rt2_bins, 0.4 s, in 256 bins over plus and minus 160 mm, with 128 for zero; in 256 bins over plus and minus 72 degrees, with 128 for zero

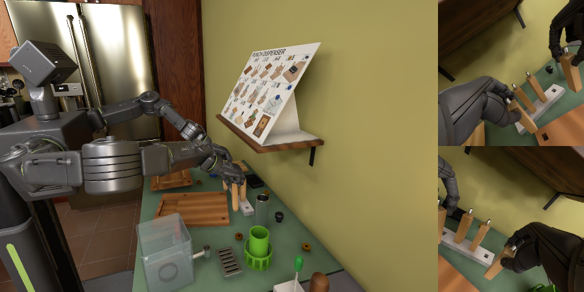R 625 -182 146, 22 13 -97, 97 -14 21, 16, tips 13 24 105, 20 52 106, 5 52 105, -8 33 49, -18 33 44. L 635 -34 142, 17 -20 -96, -96 19 -21, 16, tips 13 -24 105, 20 -52 106, 5 -52 105, -8 -34 48, -18 -34 44. Base. Camera 389 -807 549, 26 90 -36, 96 -29 -2

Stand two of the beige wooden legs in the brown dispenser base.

0 106 122 121 128 127 122 252 128 128 128 128 128 128 128 128 128 128 129 127 128 129 128 125 127 127 128 128 127 252 128 128 128 128 128 128 128 128 128 128 127 127 128 127 127 128 128 128
